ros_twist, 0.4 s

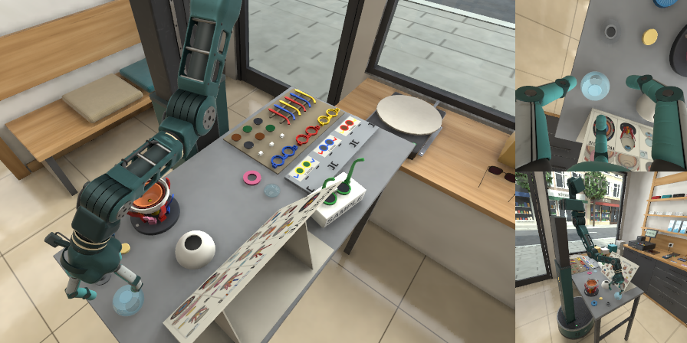R 180 -523 107, -1 0 -100, 18 98 -1, 83, tips 0 -50 152, 44 25 153, -43 25 152. Base. Camera 579 -535 759, -40 52 -75, 78 62 1

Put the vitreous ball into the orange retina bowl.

twist: {linear: {x: 0.042, y: -0.014, z: -0.062}, angular: {x: 0.02, y: 0.00, z: 0.16}}
gripper: {position: 0.084}
thumb: {thumb_x: 0.000, thumb_y: 0.000, thumb_z: 0.000}
index: {index_x: 0.000, index_y: 0.000, index_z: 0.000}
middle: {middle_x: 0.000, middle_y: 0.000, middle_z: 0.000}
cmd_vel: {linear: {x: 0.000, y: 0.000}, angular: {z: 0.000}}
